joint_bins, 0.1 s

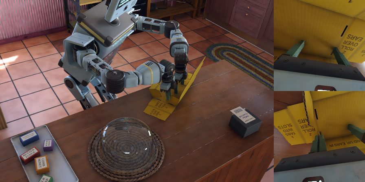R joints 118 31 -90 92 82 -84 62, 573 -136 50, 18 1 -98, 0 100 1, 3. L joints 119 12 -98 76 88 -80 63, 582 34 16, 11 0 -99, 2 100 0, 99. Torso joints 395. Base. Camera 937 -1363 1104, -33 71 -63, 89 45 5

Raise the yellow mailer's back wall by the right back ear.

128 128 128 128 128 128 128 11 128 128 128 128 128 128 128 232 128 128 128 128
